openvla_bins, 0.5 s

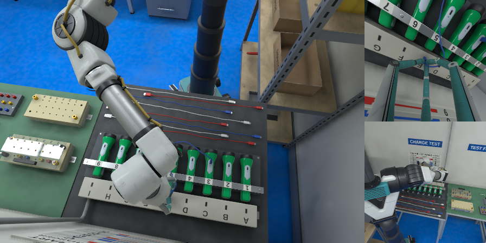R -50 243 673, 14 44 89, 97 9 -21, 3, tips 0 -9 199, 5 6 199, -4 6 199. Base. Camera 1594, 0 -42 -91

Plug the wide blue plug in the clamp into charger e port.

128 128 127 128 128 128 26 128 118 131 142 135 131 115 136 131 128 128 128
